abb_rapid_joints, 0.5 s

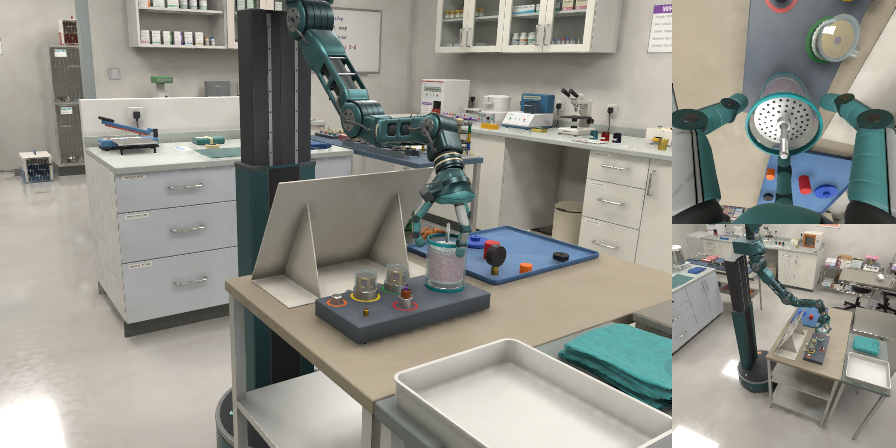R joints 0 39 58 -13 -60 -159, 653 -18 139, 0 1 -100, -95 30 0, 94, tips 0 -55 152, 48 28 152, -48 28 152. Torso joints 830. Base. Camera 1515 -916 508, -79 56 -26, 57 82 1
MoveAbsJ [-0.3,39.0,58.3,-13.0,-59.6,-159.1], vmax, fine, tool0;
g_MoveTo 94.1;
Set_thumb [0.0,-55.5,152.2];
Set_index [47.9,27.7,152.3];
Set_middle [-47.8,27.6,152.3];
Set_torso [829.9];
Set_base [0.0,0.0,0.0];

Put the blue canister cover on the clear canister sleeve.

MoveAbsJ [-0.4,40.1,67.5,-12.0,-69.6,-161.5], vmax, fine, tool0;
g_MoveTo 98.1;
Set_thumb [0.0,-58.5,152.2];
Set_index [50.9,29.7,152.3];
Set_middle [-50.9,29.6,152.3];
